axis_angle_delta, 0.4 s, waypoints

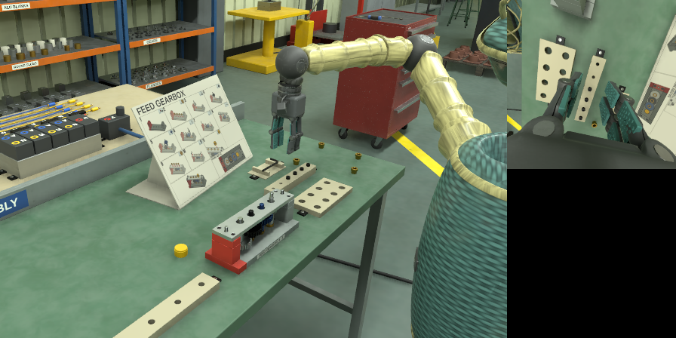R 581 -304 980, 0 1 -100, 95 -33 0, 42. Base. Camera 305 977 1527, 25 -87 -44, -95 -29 4

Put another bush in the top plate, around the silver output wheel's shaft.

position: 0.1 -16.6 -0.8; rotation: -0.98 0.18 -0.07 0.6
base: 0.0 0.0 0.0
